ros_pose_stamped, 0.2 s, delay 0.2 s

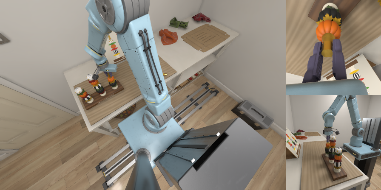R 475 94 188, 0 0 -100, 66 75 0, 17. Camera -8 148 701, 37 -27 -89, -58 -81 0
pose: {position: {x: 0.4747, y: 0.0942, z: 0.1883}, orientation: {x: 0.352, y: 0.936, z: 0.001, w: 0.002}}
gripper: {position: 0.0167}

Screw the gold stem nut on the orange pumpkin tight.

pose: {position: {x: 0.4678, y: 0.1017, z: 0.1878}, orientation: {x: 0.019, y: 1.000, z: 0.002, w: 0.002}}
gripper: {position: 0.0268}
